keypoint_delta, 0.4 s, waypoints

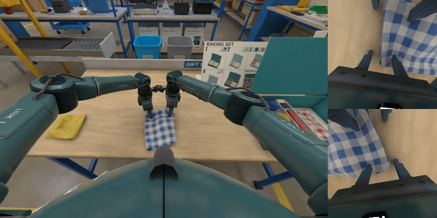R 29 528 455, -9 99 -5, -11 4 99, 62. L -76 532 440, 10 99 -5, 14 -7 -99, 53. Base. Head 0 49. Camera 549, 0 75 66, 100 0 0

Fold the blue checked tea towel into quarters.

R500504500501499494500501503 L501503500 B500500500 E501500
